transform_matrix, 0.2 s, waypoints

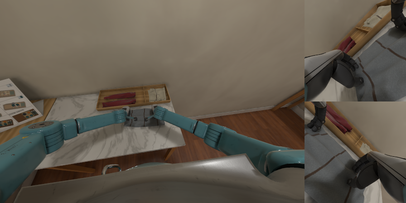R 486 -77 857, 1 0 -100, 100 1 1, 31, tips 15 24 124, 21 70 125, 4 70 125. L 496 120 856, 1 0 -100, -100 0 -1, 32, tips 15 -23 124, 21 -71 126, 4 -70 126. Base. Camera 97 -9 1534, 60 -8 -79, -13 -99 0
right matrix: -0.007 1.000 0.014 0.486 1.000 0.007 -0.004 -0.077 -0.004 0.014 -1.000 0.857; gripper: 0.031; thumb: 0.015 0.024 0.124; index: 0.021 0.070 0.125; middle: 0.004 0.070 0.125
left matrix: 0.003 -1.000 0.011 0.496 -1.000 -0.003 -0.002 0.120 0.002 -0.011 -1.000 0.856; gripper: 0.032; thumb: 0.015 -0.023 0.124; index: 0.021 -0.071 0.126; middle: 0.004 -0.070 0.126
base: 0.000 0.000 0.000

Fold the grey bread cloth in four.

right matrix: -0.007 1.000 0.014 0.487 1.000 0.007 -0.004 -0.077 -0.004 0.014 -1.000 0.855; thumb: 0.015 0.024 0.125; index: 0.021 0.069 0.125
left matrix: 0.003 -1.000 0.011 0.496 -1.000 -0.003 -0.002 0.120 0.002 -0.011 -1.000 0.853; gripper: 0.033; thumb: 0.015 -0.024 0.124; index: 0.021 -0.070 0.125
